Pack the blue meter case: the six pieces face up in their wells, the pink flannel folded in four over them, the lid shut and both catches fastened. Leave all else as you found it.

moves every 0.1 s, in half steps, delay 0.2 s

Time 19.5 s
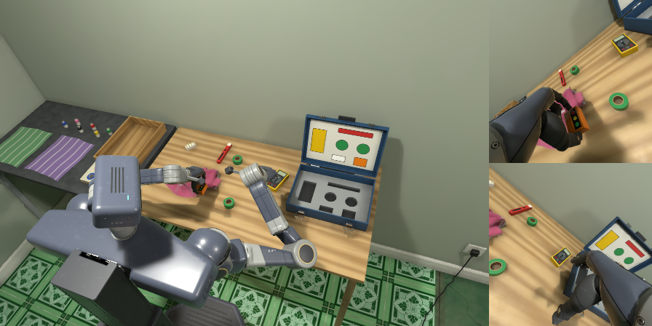C548 R502764458500600500535500594096t515488623i521606624m504606625r487607622l472604602e529755378 L433781477500600500465500406030t515484624i515423625m506455563r490457556l478458551e348747467

B537442497
B536443497
B535445498
B534448498
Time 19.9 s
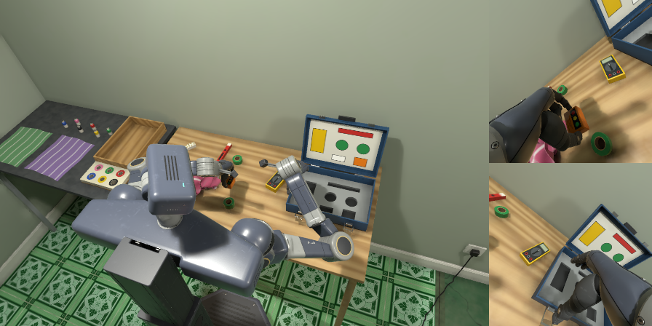C548 R533764463500600500536500593096t515488623i521606624m504606625r487607622l472604602e559755383 L464781482500600500464500407030t515484624i515423625m506455563r490457556l478458551e379747473

B531452498
B528456498
B525461498
B521467498
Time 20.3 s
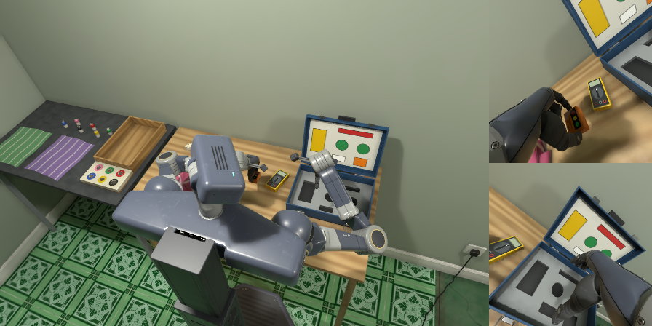C548 R559764467499600500537500593096t515488623i521606624m504606625r487607622l472604602e584755387 L491781487500600500463500407030t515484624i515423625m506455563r490457556l478458551e405747479

B517474499
B513480499
B509487499
B504494500
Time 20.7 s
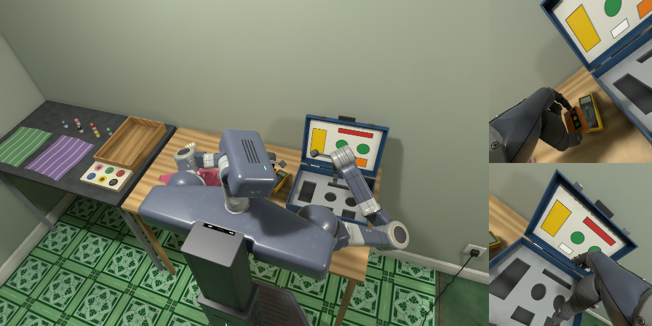C548 R573764470499600500537500593096t515488623i521606624m504606625r487607622l472604602e598755389 L505781490500600500463500407030t515484624i515423625m506455563r490457556l478458551e419747482

hold
hold
hold
hold
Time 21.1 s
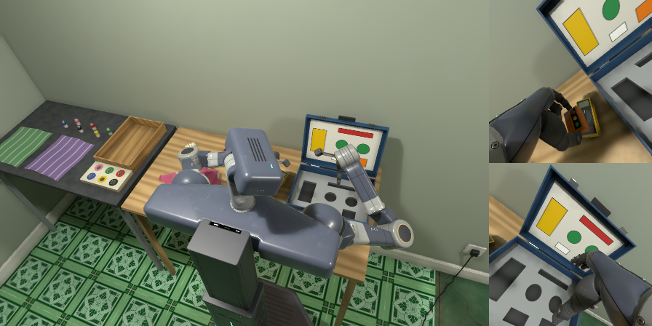C548 R574764470500600500537500593096t515488623i521606624m504606625r487607622l472604602e600755390 L507780490500600500463500407030t515484624i515423625m506455563r490457556l478458551e421747482

hold
E511505
E535518
E568535
